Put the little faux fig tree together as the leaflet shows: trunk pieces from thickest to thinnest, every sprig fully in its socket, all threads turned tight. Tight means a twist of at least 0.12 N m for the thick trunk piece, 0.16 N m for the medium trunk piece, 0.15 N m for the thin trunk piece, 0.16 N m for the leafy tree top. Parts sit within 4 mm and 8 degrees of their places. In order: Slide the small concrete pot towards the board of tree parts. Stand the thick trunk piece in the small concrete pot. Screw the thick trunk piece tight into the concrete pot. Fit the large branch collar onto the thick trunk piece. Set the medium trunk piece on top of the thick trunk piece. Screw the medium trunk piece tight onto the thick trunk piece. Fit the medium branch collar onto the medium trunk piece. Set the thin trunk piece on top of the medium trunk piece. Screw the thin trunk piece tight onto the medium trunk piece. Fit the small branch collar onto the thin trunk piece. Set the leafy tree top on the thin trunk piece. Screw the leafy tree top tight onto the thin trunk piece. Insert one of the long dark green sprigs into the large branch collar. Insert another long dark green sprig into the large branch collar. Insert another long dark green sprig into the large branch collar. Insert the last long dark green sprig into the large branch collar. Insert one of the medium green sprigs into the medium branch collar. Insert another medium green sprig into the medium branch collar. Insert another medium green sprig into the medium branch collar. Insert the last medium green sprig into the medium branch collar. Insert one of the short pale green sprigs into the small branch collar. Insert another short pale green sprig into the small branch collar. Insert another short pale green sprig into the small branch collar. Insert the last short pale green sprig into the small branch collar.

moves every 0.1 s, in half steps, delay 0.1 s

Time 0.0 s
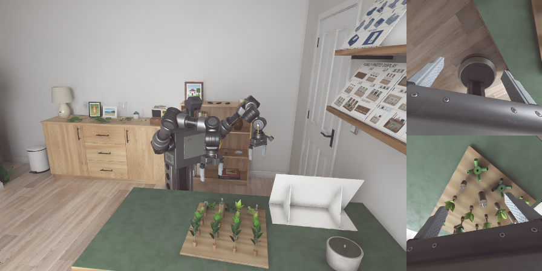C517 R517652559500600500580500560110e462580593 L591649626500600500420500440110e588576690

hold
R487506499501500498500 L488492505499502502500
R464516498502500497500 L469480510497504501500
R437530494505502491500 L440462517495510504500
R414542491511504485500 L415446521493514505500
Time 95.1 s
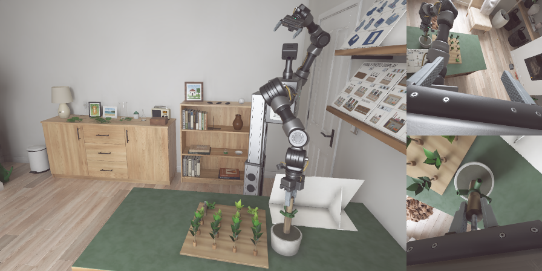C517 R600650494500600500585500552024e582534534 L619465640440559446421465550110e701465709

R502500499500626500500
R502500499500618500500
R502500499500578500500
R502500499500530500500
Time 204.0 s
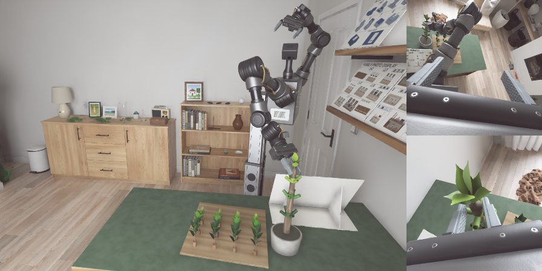C517 R601613493537562430412500453030e560512559 L619465641440559446421465550110e701466708

R505502502500388500500
R504502505500384500500
R503502507500386500500
R499502509500390500500
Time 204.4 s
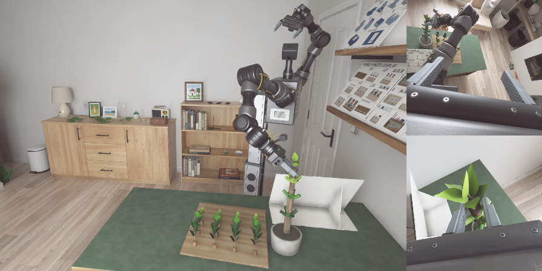C517 R602613493575561475469500405030e560521553 L619465640440559446421465550110e701466708

R498502507500398500500
R498502505501410502500
R501500504501424502500
R503498503501436502469e563550457
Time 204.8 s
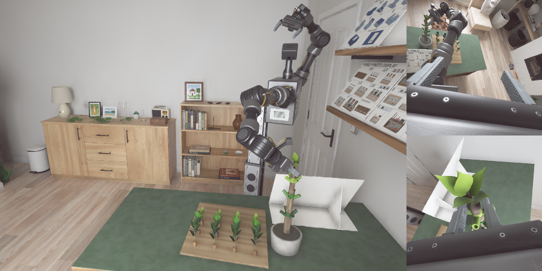C517 R601613495573562530539500408030e565545543 L619465640440559446421465550110e701466708

R505498502500476500500
R503500501500522500500
R500500500500552500500
R499500498500564500500
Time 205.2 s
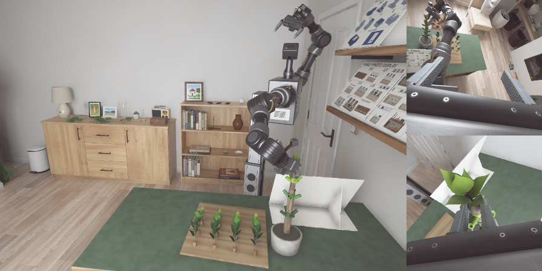C517 R602613495566562543555500416021e569549540 L620465640440559446421465550110e702465708

R502498495500576500500
R504498494502586499500
R504498494502594499500e481392547
R502498495502600499500
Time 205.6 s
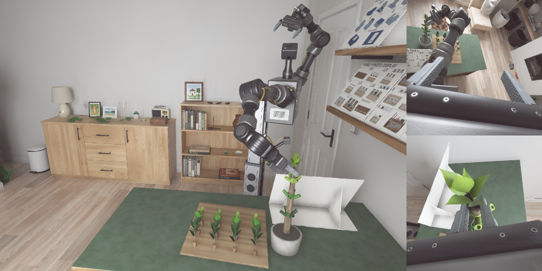C517 R602613494579562505507499400021e562533547 L619465640440559446421465550110e701465708

R499498496502602499500
R496498495502600499500
R499498496502596499500
R499498498502592499500
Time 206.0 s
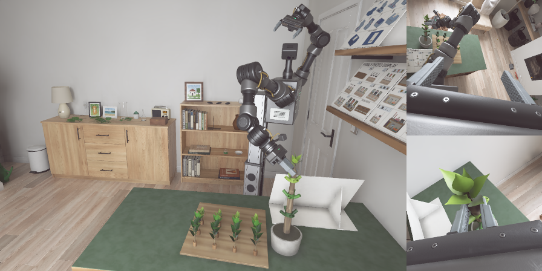C517 R601613493563562452440499420021e559515557 L619465641440559446421465550110e701465708

R499498498499582498500
R499498498499572498500
R499498498501562497500
R500498500501552497510
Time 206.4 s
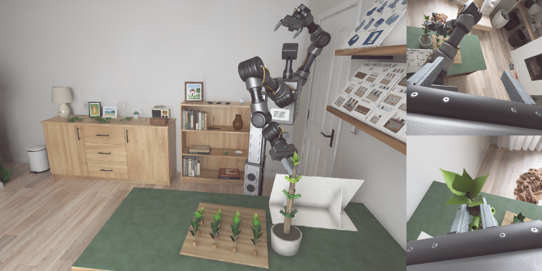C517 R600613493524562425405499468021e562511557 L619465640440559446421465550110e701465708

R503498501499514498500
R506498500499468498500
R504498499499436498500
R500498500499420498500
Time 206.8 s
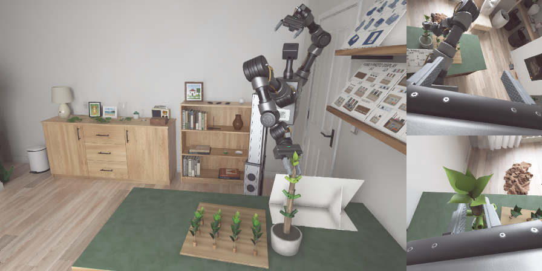C517 R601613493516562423402499479031e564511556 L620465640440559446421465550110e701465708

R501500502500408500500
R505500502500396500500
R507500502500388500500
R506502504500384500500
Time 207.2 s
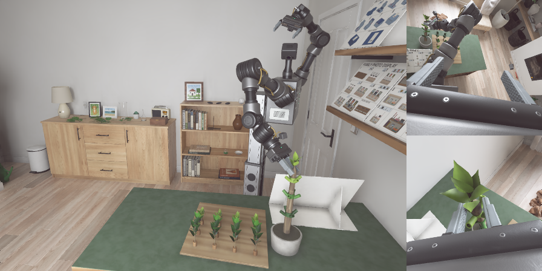C517 R601613493558561446432500426031e559514558 L619465641440559446421465550110e701465708

R502502506500388500500
R498502507500392500500
R496502508500400500500
R498502507501408502500
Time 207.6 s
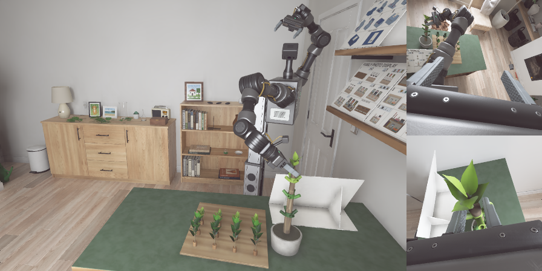C517 R602613494579561503504500400031e561532548 L619465640440559446421465550110e702465708

R501500504501420502500
R503498503501432502500e562558455
R505496502500454500500
R503498503500478500500
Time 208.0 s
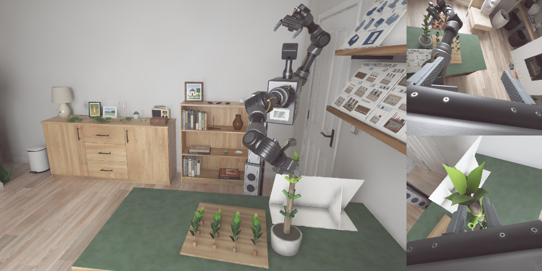C517 R601613495564562545558500419031e570551539 L619465640440559446421465550110e701465708

hold
hold
hold
hold
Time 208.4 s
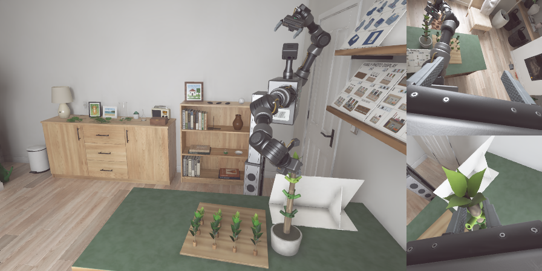C517 R601613495559562552566500425031e573553537 L619465641440559446421465550110e701465708

R503500497500522500469
R503500497500544500500
R497498499500558500500
R498496501500566500500
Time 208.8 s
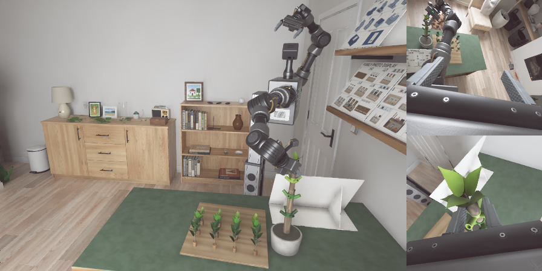C517 R602614494566562543554500416028e569550540 L620465640440559446421465550110e701465708

R501494497499576498500e461406544
R502494493499586498500
R502494493500594500500
R500494494502600499500
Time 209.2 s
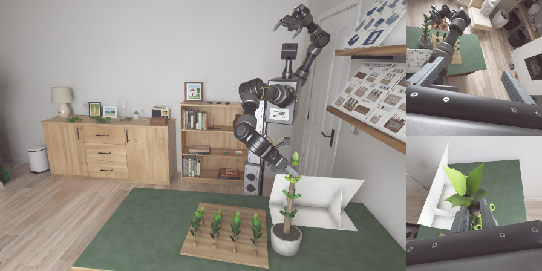C517 R602614494579562504505499400020e561532548 L619465640440559446421465550110e701465708

R496494495502604499500
R497494497499604498500
R495494498499596498500
R497494497499590498500
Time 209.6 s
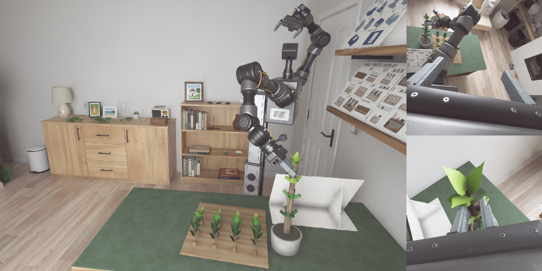C517 R601614493562562451438499421020e559516558 L619465641440559446421465550110e701465708

R497494499499580498500
R498494501499574498500
R498496501501564497500
R498494501499550498510
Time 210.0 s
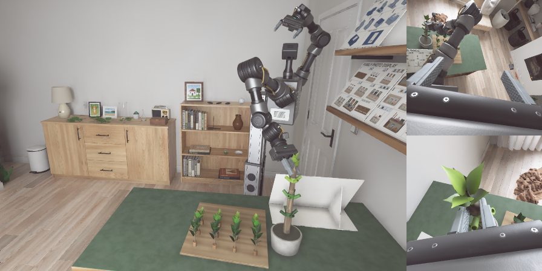C517 R601614492524562425405499469020e561512558 L619465640440559446421465550110e701465708

R503494501500508500500
R504494500500464500500
R501498502499434498500
R499500503499420498500
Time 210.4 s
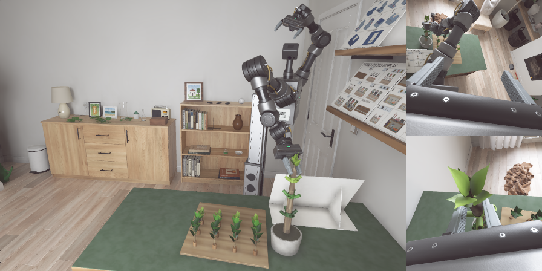C517 R601613492517562423403499478030e563511556 L620465640440559446421465550110e701465708

R501500502500406500500
R504502500500394500500
R505502502500388500500
R504502505500386500500
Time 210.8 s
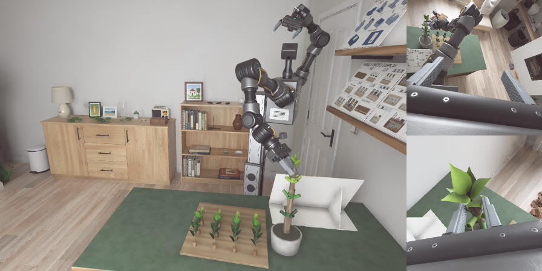C517 R601613493559561448434500425030e558515558 L619465641440559446421465550110e701465708

R503500507500386500500
R499502509500390500500
R496502508501400502500
R498504505501408502500
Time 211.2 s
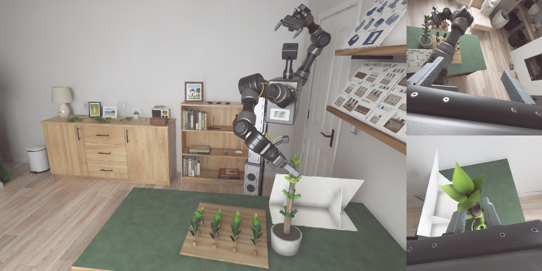C517 R602613494579561505507500400030e561533548 L619465640440559446421465550110e702465708

R501502504501422502500
R503498503500436500469
R503496503500476500500e526510484
R503498501500522500500
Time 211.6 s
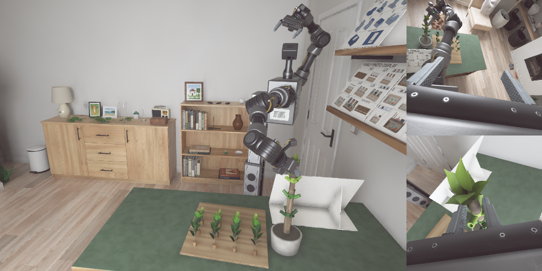C517 R601613495563562547559500420030e571552539 L619465640440559446421465550110e701465708

R498498501500552500500
R499498498500566500500
R500498496500576500500
R502496495500584500500
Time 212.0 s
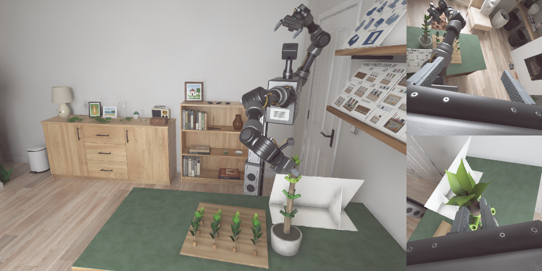C517 R602614495574562528535499406020e564543543 L619465641440559446421465550110e701465708

R502496495500594500500
R500496494502600499500
R498496494502604499500
R496496495499602498500
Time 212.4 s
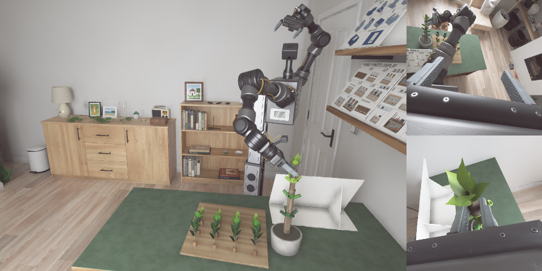C517 R602614493575562478472499404020e560522553 L619465640440559446421465550110e701465708

R497496497499598498500
R497496497502590499500
R497496499501582497500
R498496501499574498500
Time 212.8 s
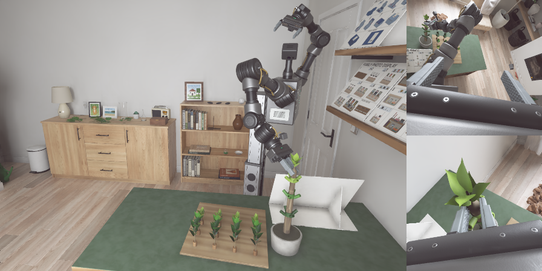C517 R601614493544562435417499444020e559513559 L619465640440559446421465550110e701465708

R498498501499564498500
R500498500499552498510
R503498501500512500500
R504498500500468500500
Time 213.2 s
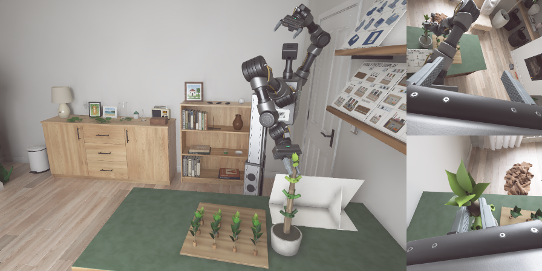C517 R600614492510562422401499487020e566510554 L619465640440559446421465550110e701465708

R500498500499436498500
R498498501499420498500
R501500502499406498500
R505500502500394500500
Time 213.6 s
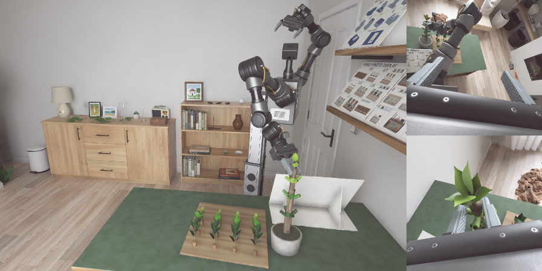C517 R601613493536562430411500455030e560512559 L619465641440559446421465550110e701465708

R507502502500388500500
R506502504500384500500
R503502507500386500500
R499502509500388500500
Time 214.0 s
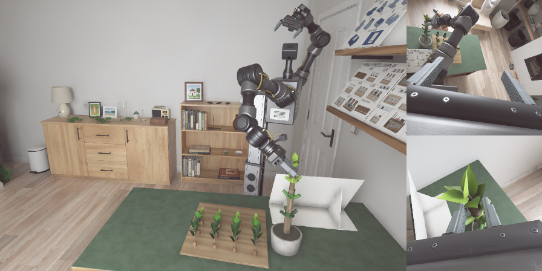C517 R602613493575561474467500406030e560521554 L619465641440559446421465550110e701465708

R496502508501400502500
R498502505501408502500
R500500504500420500500
R503498503500432500500
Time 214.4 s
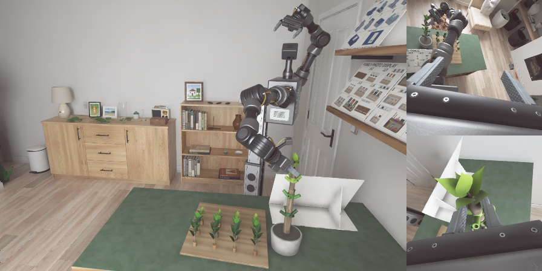C517 R601614495573562530538500407030e565545543 L619465640440559446421465550110e701465708

R503498503500456500500e551524470
R503498501500480500500
hold
hold
